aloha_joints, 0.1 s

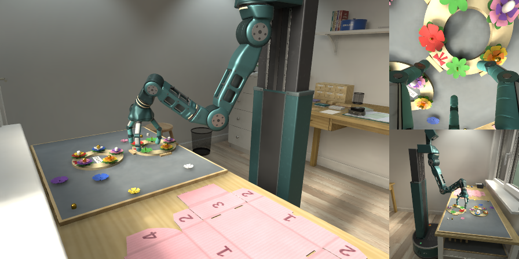R joints 23 18 109 -28 -97 -144, 444 -215 63, 1 -1 -100, -34 94 -1, 104, tips 0 -63 153, 52 30 153, -50 29 153. Torso joints 639. Base. Camera 892 741 416, -57 -77 -28, -81 59 0
[0.408, 0.320, 1.908, -0.495, -1.685, -2.519, 0.70, 0.000, -0.063, 0.153, 0.052, 0.030, 0.153, -0.050, 0.029, 0.153, 0.639, 0.000, 0.000, 0.000]

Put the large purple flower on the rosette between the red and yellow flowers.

[0.352, 0.413, 1.803, -0.479, -1.667, -2.557, 0.89, 0.000, -0.077, 0.153, 0.067, 0.039, 0.153, -0.066, 0.038, 0.153, 0.639, 0.000, 0.000, 0.000]
